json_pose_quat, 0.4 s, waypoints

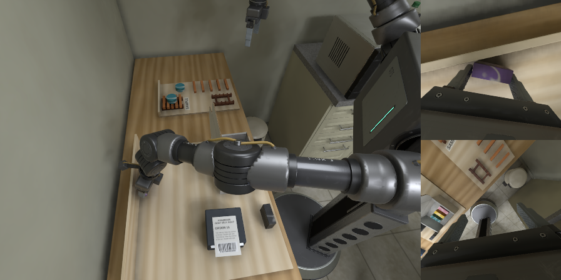R 578 -268 1261, 0 0 -100, 0 -100 0, 110. L 750 361 946, 29 3 -96, 11 -99 0, 79. Base. Camera 398 598 1680, 24 -57 -79, -92 -39 1
{"right": {"position": [0.578, -0.268, 1.261], "rotation": [0.000, -1.000, 0.000, 0.000], "gripper": 0.110}, "left": {"position": [0.750, 0.361, 0.946], "rotation": [0.009, -0.987, -0.053, -0.148], "gripper": 0.079}, "base": [0.000, 0.000, 0.000]}

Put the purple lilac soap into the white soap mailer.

{"left": {"position": [0.747, 0.361, 0.954], "rotation": [0.009, -0.987, -0.053, -0.149], "gripper": 0.059}}
